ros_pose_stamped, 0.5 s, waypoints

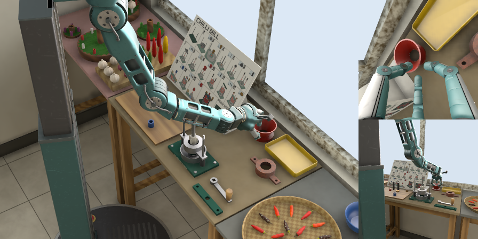R 577 65 75, 45 30 -84, -70 -47 -54, 30, tips 0 -23 153, 20 12 153, -20 11 153. Base. Camera 38 -1448 1590, 12 72 -68, 99 -17 0
pose: {position: {x: 0.5769, y: 0.0649, z: 0.0747}, orientation: {x: -0.847, y: 0.451, z: -0.132, w: 0.248}}
gripper: {position: 0.0295}
thumb: {thumb_x: 0.0000, thumb_y: -0.0232, thumb_z: 0.1525}
index: {index_x: 0.0200, index_y: 0.0116, index_z: 0.1526}
middle: {middle_x: -0.0198, middle_y: 0.0114, middle_z: 0.1525}
base: {forward: 0.0000, left: 0.0000, turn_left: 0.000}

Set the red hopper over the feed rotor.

pose: {position: {x: 0.5848, y: 0.0707, z: 0.0575}, orientation: {x: -0.846, y: 0.451, z: -0.132, w: 0.252}}
gripper: {position: 0.0232}
thumb: {thumb_x: 0.0000, thumb_y: -0.0192, thumb_z: 0.1525}
index: {index_x: 0.0160, index_y: 0.0091, index_z: 0.1526}
middle: {middle_x: -0.0163, middle_y: 0.0094, middle_z: 0.1525}
